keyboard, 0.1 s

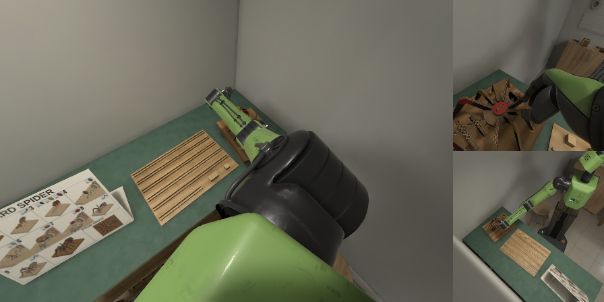R 91 675 557, 24 94 25, 77 -3 -64, 13, tips 15 33 124, 24 61 125, 6 61 125, -10 40 66. Base. Head -52 58. Camera 830, 0 85 53, 100 0 0

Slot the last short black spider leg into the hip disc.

> a15 r9 w8 i2 q1 j2 z16
